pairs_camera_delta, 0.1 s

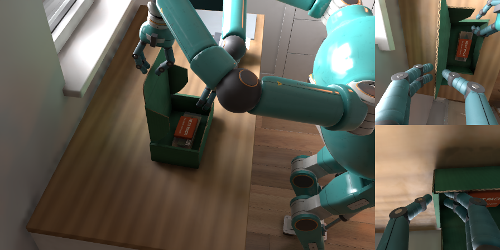R 53 -78 1335, -34 61 72, -23 69 -69, 23, tips 0 -19 146, 12 21 147, -12 20 147. L -96 -154 1105, -18 66 73, 96 29 -2, 17, tips 0 18 146, 12 -16 146, -12 -17 146. Base. Camera 951, -1 -71 -71

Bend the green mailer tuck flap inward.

R: position x=+0 y=+0 z=+0 grip=-10 thumb thumb_x=+0 thumb_y=+6 thumb_z=+0 index index_x=+0 index_y=-5 index_z=+0 middle middle_x=+0 middle_y=-6 middle_z=+0 | L: position x=-1 y=+6 z=+6 rotation rx=+0.1 ry=+0.0 rz=+0.0 grip=+1 thumb thumb_x=+0 thumb_y=+0 thumb_z=+0 index index_x=+0 index_y=+0 index_z=+0 middle middle_x=+0 middle_y=+0 middle_z=+0 | base forward=+0 left=+0 turn_left=+0.0
